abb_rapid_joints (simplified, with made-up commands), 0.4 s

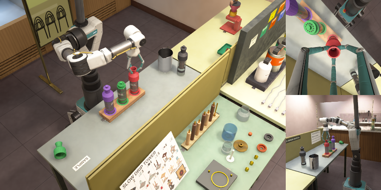R joints 117 22 -93 102 -69 91 156, 427 39 230, -2 1 -100, -23 97 2, 28, tips 0 -19 198, 18 12 199, -17 11 198. Torso joints 266. Base. Camera 1442 -987 1546, -46 50 -73, 75 67 -1
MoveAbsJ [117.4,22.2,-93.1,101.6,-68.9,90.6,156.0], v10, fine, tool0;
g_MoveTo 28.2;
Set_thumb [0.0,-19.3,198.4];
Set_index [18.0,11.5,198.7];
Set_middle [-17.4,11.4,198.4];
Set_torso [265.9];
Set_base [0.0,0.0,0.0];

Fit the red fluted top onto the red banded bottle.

MoveAbsJ [116.0,22.1,-94.1,102.1,-70.3,89.4,156.2], v30, fine, tool0;
g_MoveTo 13.1;
Set_thumb [0.0,-9.9,195.6];
Set_index [2.0,1.5,193.6];
Set_middle [-2.3,1.3,193.2];
Set_torso [265.1];
Set_base [-0.1,0.1,0.0];
